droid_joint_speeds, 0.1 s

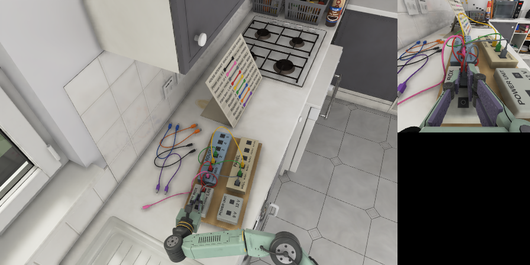R joints 37 110 -117 66 -126 102 110, 862 -329 79, 1 -95 -32, -100 -1 0, 13. Torso joints 611. Base. Camera 626 153 1197, 25 -57 -79, -94 -33 -6

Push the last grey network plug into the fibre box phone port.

[-0.02, 0.02, -0.03, 0.00, -0.02, 0.03, 0.00, 1.00, -0.001, 0.000, 0.000, 0.00]
